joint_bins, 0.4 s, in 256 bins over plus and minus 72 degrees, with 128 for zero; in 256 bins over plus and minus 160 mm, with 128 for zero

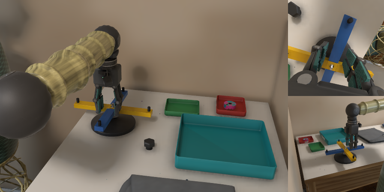R joints 129 55 69 130 114 85 2, 527 -187 96, 0 1 -100, -92 38 1, 50. Torso joints 428. Base. Camera 442 -1163 614, 18 88 -44, 98 -20 1

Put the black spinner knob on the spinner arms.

126 133 131 118 128 137 77 113 128 128 128 128
